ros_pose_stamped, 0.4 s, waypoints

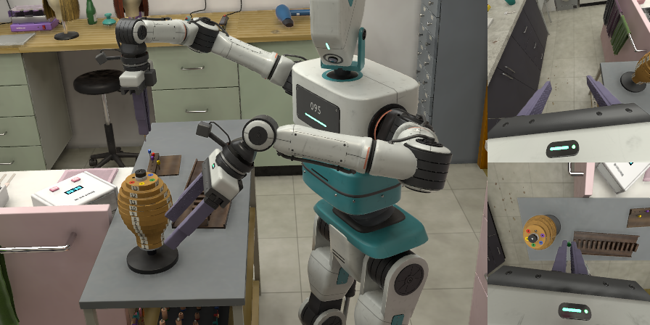R 528 -232 334, -1 0 -100, -60 -80 1, 10. L 632 252 326, 66 -24 -71, -35 -94 -1, 91. Base. Camera 946 1288 994, -37 -81 -45, -90 44 -6
right_pose: {position: {x: 0.5283, y: -0.2319, z: 0.3340}, orientation: {x: 0.950, y: -0.314, z: -0.002, w: 0.003}}
right_gripper: {position: 0.0099}
left_pose: {position: {x: 0.6320, y: 0.2517, z: 0.3258}, orientation: {x: 0.910, y: -0.168, z: 0.374, w: 0.065}}
left_gripper: {position: 0.0907}
base: {forward: 0.0000, left: 0.0000, turn_left: 0.000}

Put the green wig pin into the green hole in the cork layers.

right_pose: {position: {x: 0.5554, y: -0.1193, z: 0.3330}, orientation: {x: 0.988, y: -0.156, z: -0.003, w: 0.000}}
right_gripper: {position: 0.0000}
left_pose: {position: {x: 0.6318, y: 0.2518, z: 0.3253}, orientation: {x: 0.910, y: -0.168, z: 0.373, w: 0.065}}
base: {forward: -0.0001, left: 0.0000, turn_left: 0.000}
